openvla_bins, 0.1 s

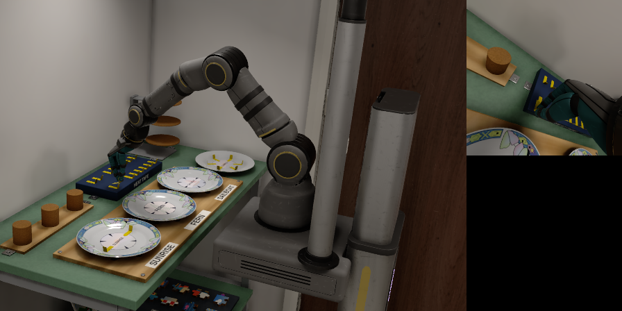R -322 62 1723, 5 97 24, -77 -12 63, 0, tips 13 35 105, 14 45 106, 5 37 59. Base. Camera 731, 8 -94 -34

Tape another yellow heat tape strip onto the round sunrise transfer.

128 133 114 126 161 140 0 128 128 128 128 128 128 128 128 128 128 128 128
